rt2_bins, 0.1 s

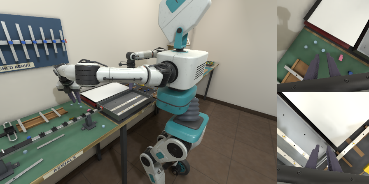R 442 4 877, 0 0 -100, 59 -81 0, 26. L 558 416 871, 24 -29 -93, -77 -64 0, 26. Base. Camera -232 754 1306, 56 -71 -42, -78 -63 3

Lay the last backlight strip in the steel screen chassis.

0 137 119 129 128 128 114 204 128 128 128 128 128 128 204 128 128 128
